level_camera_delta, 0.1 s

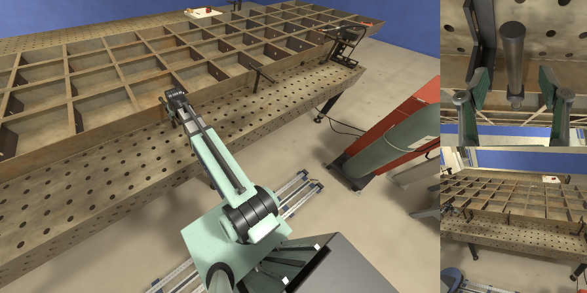R -264 606 664, -26 87 41, -79 5 -61, 60. Base. Camera 823, 0 81 58, 100 0 0

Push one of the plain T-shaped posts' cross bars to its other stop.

R493522511
